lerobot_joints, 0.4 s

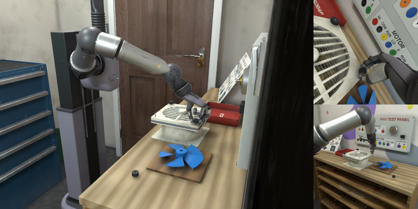R joints 130 40 34 91 -73 -30 24, 596 -176 110, -1 0 -100, 96 28 -1, 15, tips 12 26 104, 20 53 105, 6 54 105, -8 34 49. Torso joints 701. Base. Camera 803 -1007 463, -38 86 -33, 91 41 0
{"j1.pos": 129.5, "j2.pos": 39.6, "j3.pos": 33.8, "j4.pos": 91.3, "j5.pos": -73.3, "j6.pos": -29.9, "j7.pos": 24.1, "grip.pos": 18, "thumb_x.pos": 11.6, "thumb_y.pos": 26.2, "thumb_z.pos": 104.2, "index_x.pos": 20.1, "index_y.pos": 52.8, "index_z.pos": 104.7, "middle_x.pos": 5.7, "middle_y.pos": 54.3, "middle_z.pos": 105.0, "ring_x.pos": -8.5, "ring_y.pos": 34.1, "ring_z.pos": 48.8, "t1.pos": 700.8, "forward.pos": 0.0, "left.pos": 0.0, "turn_left.pos": 0.0}

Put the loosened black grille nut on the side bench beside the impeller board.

{"j1.pos": 107.7, "j2.pos": 45.2, "j3.pos": 62.5, "j4.pos": 69.7, "j5.pos": -44.8, "j6.pos": -55.0, "j7.pos": -51.6, "grip.pos": 0, "thumb_x.pos": 13.9, "thumb_y.pos": 37.9, "thumb_z.pos": 100.3, "index_x.pos": 19.0, "index_y.pos": 49.1, "index_z.pos": 103.7, "middle_x.pos": 5.3, "middle_y.pos": 46.8, "middle_z.pos": 102.1, "ring_x.pos": -8.5, "ring_y.pos": 34.9, "ring_z.pos": 47.5, "t1.pos": 700.9, "forward.pos": 0.0, "left.pos": 0.0, "turn_left.pos": 0.0}
